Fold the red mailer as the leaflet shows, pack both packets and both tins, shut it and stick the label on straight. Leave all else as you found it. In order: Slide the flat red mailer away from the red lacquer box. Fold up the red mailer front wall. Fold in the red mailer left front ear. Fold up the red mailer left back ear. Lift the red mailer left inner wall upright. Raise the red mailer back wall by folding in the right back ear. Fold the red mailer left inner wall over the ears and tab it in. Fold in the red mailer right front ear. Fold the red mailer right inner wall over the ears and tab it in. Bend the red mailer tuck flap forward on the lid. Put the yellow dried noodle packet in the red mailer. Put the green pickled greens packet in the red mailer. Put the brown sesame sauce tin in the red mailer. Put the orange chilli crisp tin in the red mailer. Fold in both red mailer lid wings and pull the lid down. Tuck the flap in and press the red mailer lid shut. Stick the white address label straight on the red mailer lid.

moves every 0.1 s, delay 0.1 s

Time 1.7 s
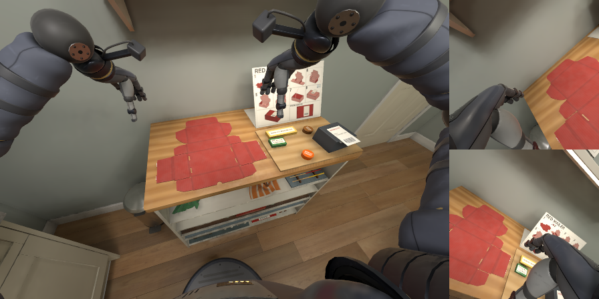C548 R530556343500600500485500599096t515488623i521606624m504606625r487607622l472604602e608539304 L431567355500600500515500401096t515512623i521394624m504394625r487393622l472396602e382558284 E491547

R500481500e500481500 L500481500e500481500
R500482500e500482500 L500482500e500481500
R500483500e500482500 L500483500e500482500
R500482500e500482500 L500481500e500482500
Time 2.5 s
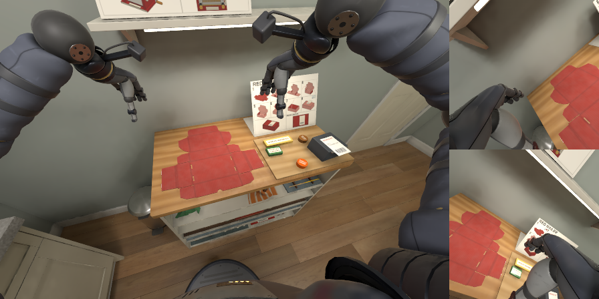C548 R530556343500600500485500599096t515488623i521606624m504606625r487607622l472604602e608539304 L431567355500600500515500401096t515512623i521394624m504394625r487393622l472396602e381558284 E491547

R500492500e502488500 L500491500e499488498
hold
hold
hold
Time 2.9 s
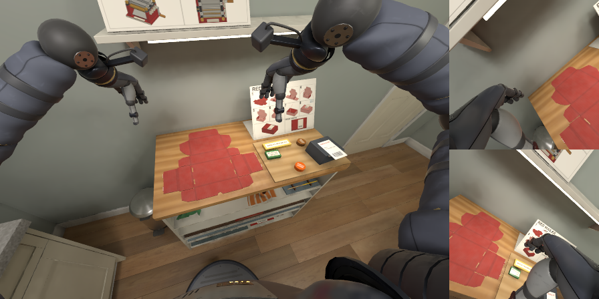C548 R530559343500600500485500599096t515488623i521606624m504606625r487607622l472604602e609539305 L431570355500600500515500401096t515512623i521394624m504394625r487393622l472396602e381559283 E491547

hold
hold
R500499499 B500500499
B500500495
B500500489
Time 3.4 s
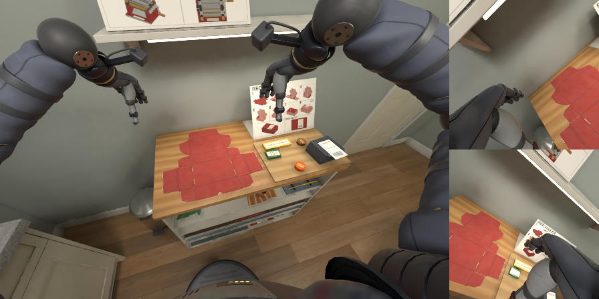C548 R530558343500600500485500599096t515488623i521606624m504606625r487607622l472604602e609539304 L431570355500600500515500401096t515512623i521394624m504394625r487393622l472396602e381559283 E491547

B500500482
B500500474
R502499500 L502500500 B500500467
B500500462
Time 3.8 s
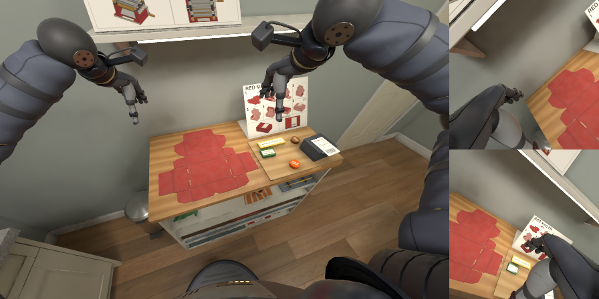C548 R530558343500600500485500599096t515488623i521606624m504606625r487607622l472604602e609539304 L431570355500600500515500401096t515512623i521394624m504394625r487393622l472396602e381559283 E491547

B500500456
R501500499 L501499500 B500500450
B500500445
B500500440
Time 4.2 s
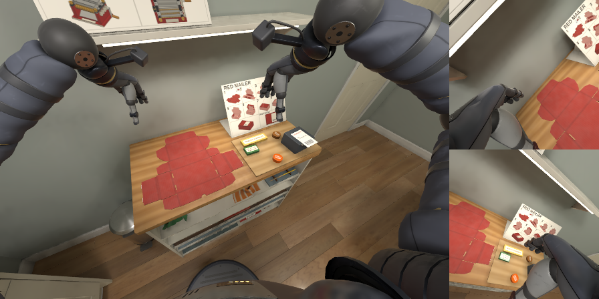C548 R531558343500600500485500599096t515488623i521606624m504606625r487607622l472604602e609539304 L432570355500600500515500401096t515512623i521394624m504394625r487393622l472396602e382559284 E491547

B500500435
B500500431
B500500428
B500500424
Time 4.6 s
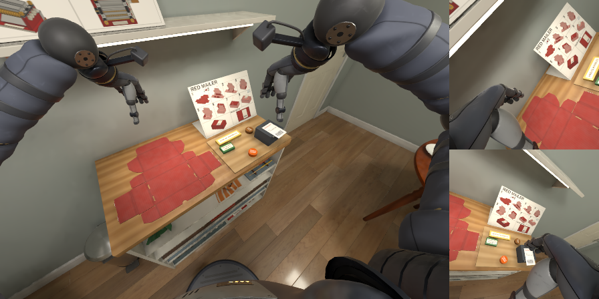C548 R531558343500600500485500599096t515488623i521606624m504606625r487607622l472604602e609539304 L432570355500600500515500401096t515512623i521394624m504394625r487393622l472396602e382559284 E491547

B500500422
B500500420
B500500418
L501500499 B500500417
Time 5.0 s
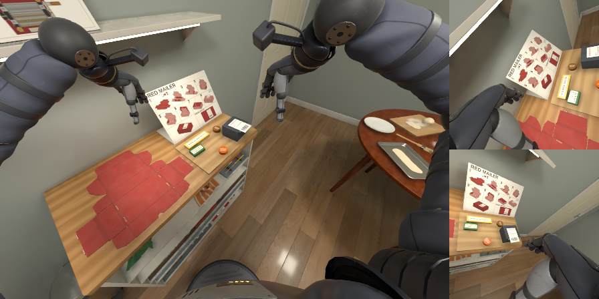C548 R531558343500600500485500599096t515488623i521606624m504606625r487607622l472604602e609539304 L432570355500600500515500401096t515512623i521394624m504394625r487393622l472396602e382559284 E491547

B500500417
B500500418
B500500419
B500500420
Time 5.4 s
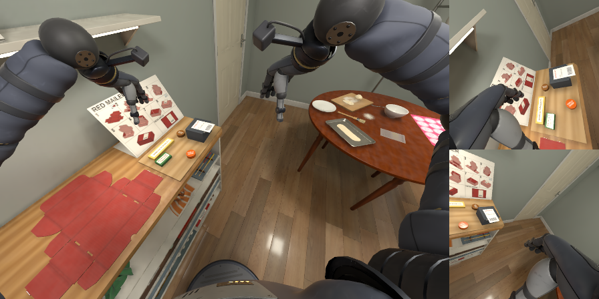C548 R531558343500600500485500599096t515488623i521606624m504606625r487607622l472604602e609539304 L432570355500600500515500401096t515512623i521394624m504394625r487393622l472396602e381559284 E491547

B500500422
L500499500 B500500425
B500500428
B500500432
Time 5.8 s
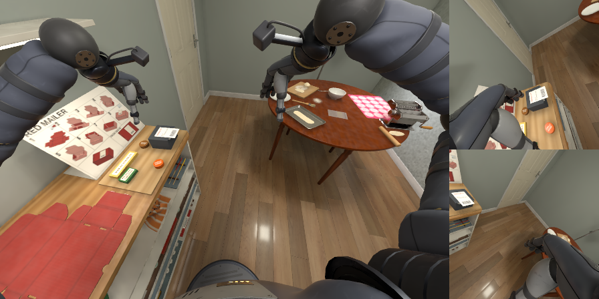C548 R531558343500600500485500599096t515488623i521606624m504606625r487607622l472604602e609539304 L432570356500600500515500401096t515512623i521394624m504394625r487393622l472396602e382559284 E491547

B500500436
L499500499 B500500441
B500500446
L499500499 B500500452
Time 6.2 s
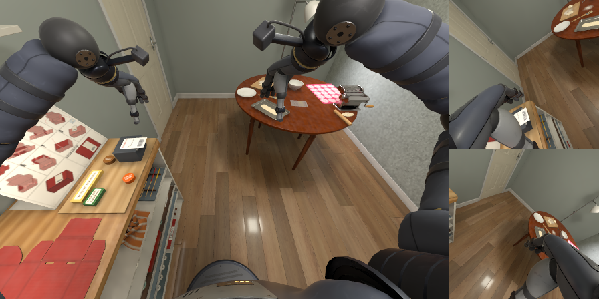C548 R531558343500600500485500599096t515488623i521606624m504606625r487607622l472604602e609539304 L432570356500600500515500401096t515512623i521394624m504394625r487393622l472396602e381559284 E491547

B500500458
B500500464
B500500470
R499500500 L499500499 B500500477
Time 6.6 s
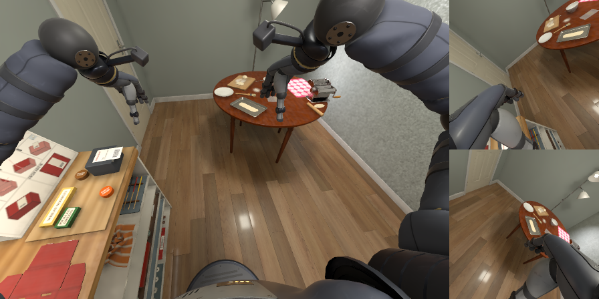C548 R531558343500600500485500599096t515488623i521606624m504606625r487607622l472604602e609539304 L432570355500600500515500401096t515512623i521394624m504394625r487393622l472396602e381559284 E491547

B500500484
R498500500 L498500499 B500500490
B502500496
B512500500
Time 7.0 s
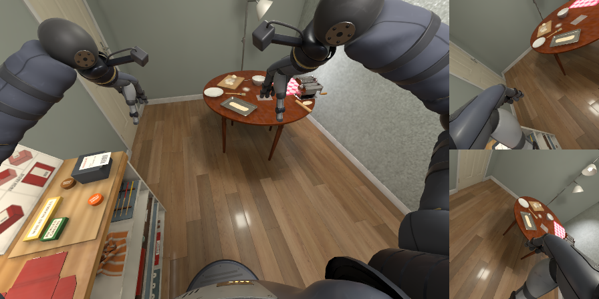C548 R530558343500600500485500599096t515488623i521606624m504606625r487607622l472604602e608539304 L431570355500600500515500401096t515512623i521394624m504394625r487393622l472396602e381559283 E491547

L499500501 B528500501
B540500501
B543500501
B538500500
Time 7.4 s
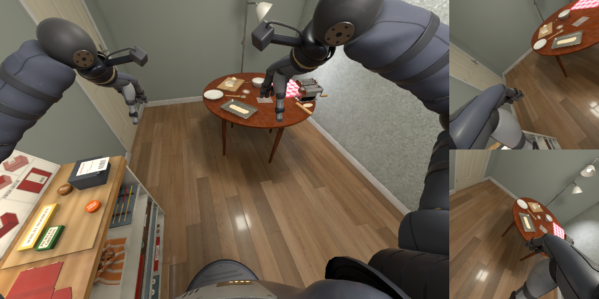C547 R530558343500600501485499599096t515488623i521606624m504606625r487607622l472604602e608539306 L431569356500600501515501401096t515512623i521394624m504394625r487393622l472396602e381559285 E491547

R500499498 B524500500
hold
hold
hold
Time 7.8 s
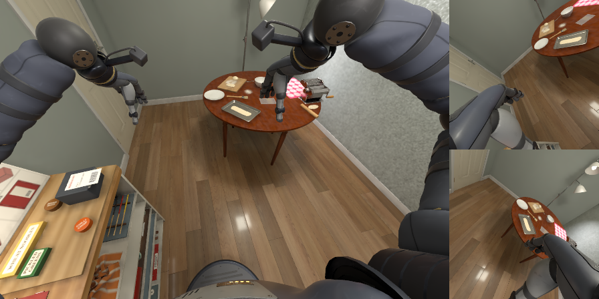C549 R530559341500600499485501599096t515488623i521606624m504606625r487607622l472604602e610539298 L432571353500600499515499401096t515512623i521394624m504394625r487393622l472396602e382559277 E491547

hold
hold
hold
hold
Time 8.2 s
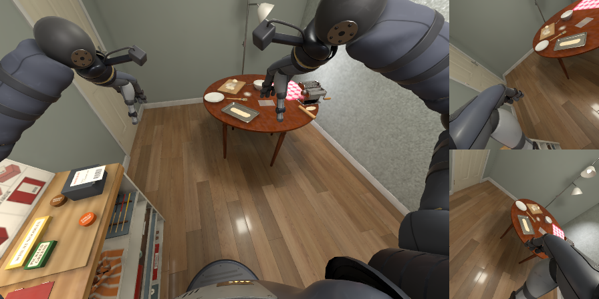C547 R530557343500600501485498599096t515488623i521606624m504606625r487607622l472604602e608539308 L431568356500600501515501401096t515512623i521394624m504394625r487393622l472396602e380559287 E491547

hold
hold
hold
R501499497 L501499497 B500500501
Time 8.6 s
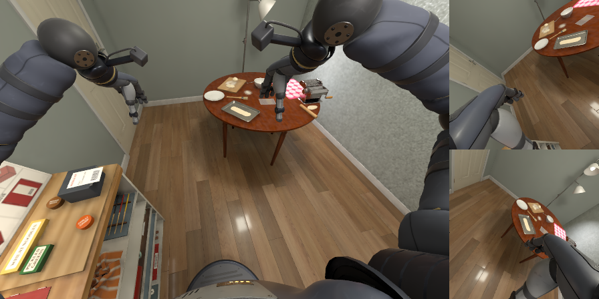C548 R530558343500600500485500599096t515488623i521606624m504606625r487607622l472604602e609539304 L431570355500600500515500401096t515512623i521394624m504394625r487393622l472396602e381559283 E491547

B500500505
L499503505 B500500511
B500500518
B500500525
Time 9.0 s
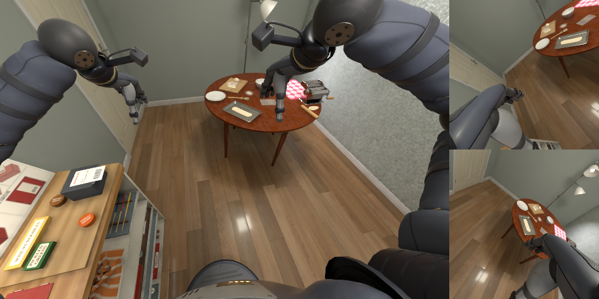C548 R530558343500600500485500599096t515488623i521606624m504606625r487607622l472604602e608539304 L431570355500600500515500401096t515512623i521394624m504394625r487393622l472396602e381559283 E491547

R498498497 L498498496 B500500531
B500500537
B500500543
R499501502 B500500548
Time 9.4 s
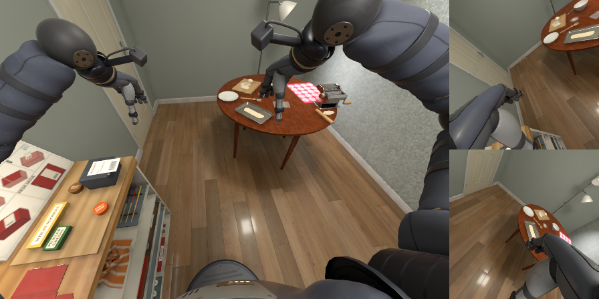C548 R530558343500600500485500599096t515488623i521606624m504606625r487607622l472604602e608539305 L431570355500600500515500401096t515512623i521394624m504394625r487393622l472396602e381559284 E491547

B500500553
B500500558
B500500563
L499500499 B500500567
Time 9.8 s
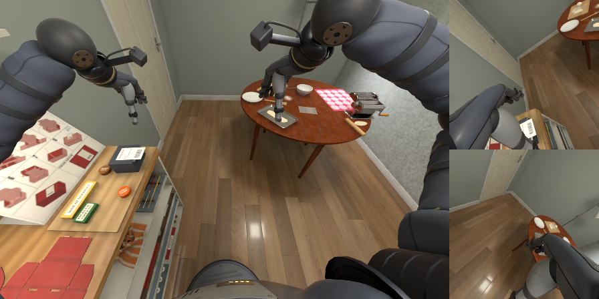C548 R530558343500600500485500599096t515488623i521606624m504606625r487607622l472604602e608539305 L431570355500600500515500401096t515512623i521394624m504394625r487393622l472396602e381559283 E491547

B500500570
B500500574
B500500577
R499499499 B500500579
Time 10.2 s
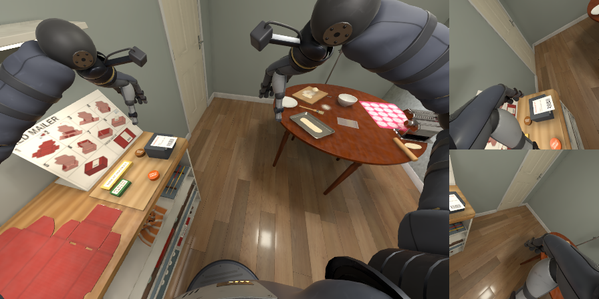C548 R530558343500600500485500599096t515488623i521606624m504606625r487607622l472604602e608539304 L431570355500600500515500401096t515512623i521394624m504394625r487393622l472396602e381559283 E491547

L499500499 B500500580
B500500582
B500500583
R500500499 L500499499 B500500583
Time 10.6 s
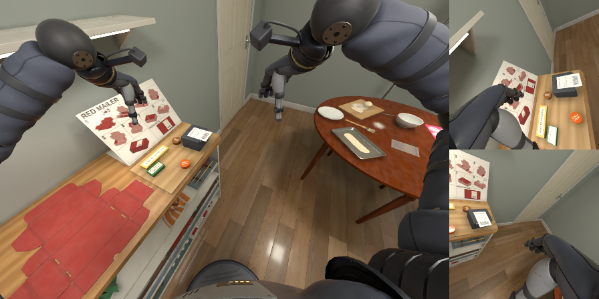C548 R530558343500600500485500599096t515488623i521606624m504606625r487607622l472604602e608539305 L431570355500600500515500401096t515512623i521394624m504394625r487393622l472396602e381559283 E491547

B500500583
B500500582
B500500581
B500500579
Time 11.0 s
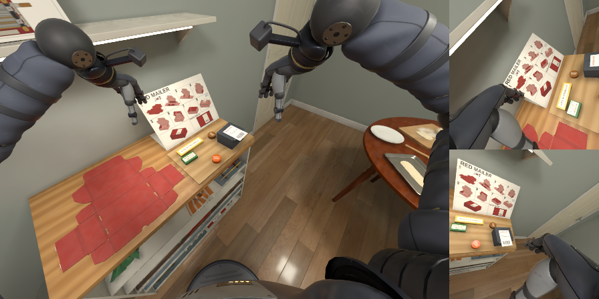C548 R530558343500600500485500599096t515488623i521606624m504606625r487607622l472604602e608539305 L431570355500600500515500401096t515512623i521394624m504394625r487393622l472396602e381559283 E491547

B500500577
B500500574
B500500570
B500500566
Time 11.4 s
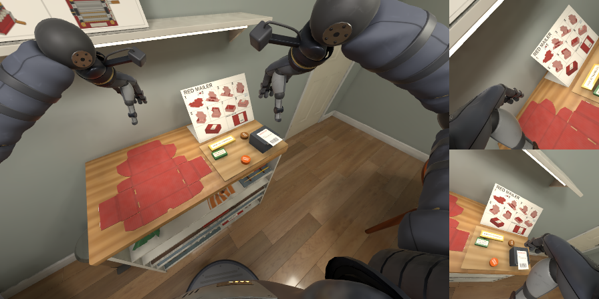C548 R530558343500600500485500599096t515488623i521606624m504606625r487607622l472604602e608539305 L431570355500600500515500401096t515512623i521394624m504394625r487393622l472396602e381559283 E491547

L501500500 B500500562
B500500558
R501500500 B500500553
B500500548
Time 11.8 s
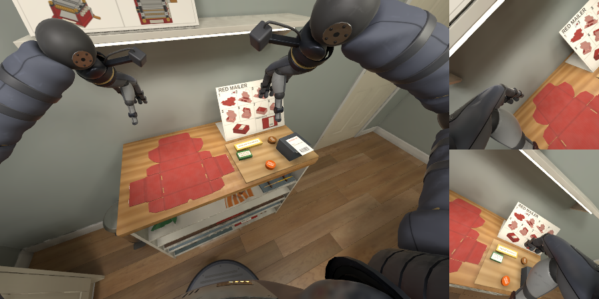C548 R530558343500600500485500599096t515488623i521606624m504606625r487607622l472604602e608539305 L431570355500600500515500401096t515512623i521394624m504394625r487393622l472396602e381559283 E491547

B500500542
R501500499 B500500536
L502499500 B500500530
B500500524
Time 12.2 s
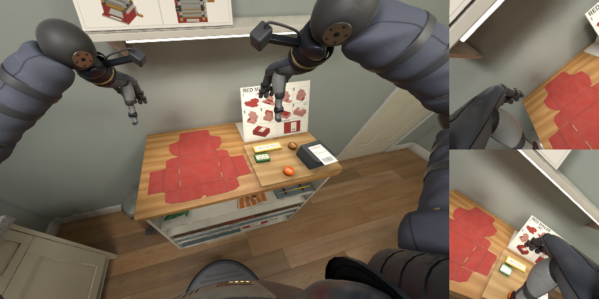C548 R530558343500600500485500599096t515488623i521606624m504606625r487607622l472604602e608539305 L431570355500600500515500401096t515512623i521394624m504394625r487393622l472396602e381559283 E491547

R502500500 B500500517
L501500500 B500500511
hold
L501500500
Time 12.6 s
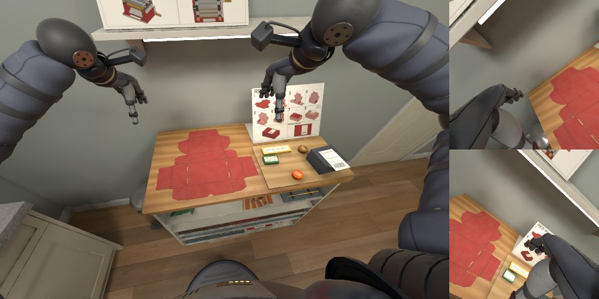C548 R530558343500600500485500599096t515488623i521606624m504606625r487607622l472604602e609539305 L431570355500600500515500401096t515512623i521394624m504394625r487393622l472396602e381559283 E491547

hold
hold
L500500500
hold
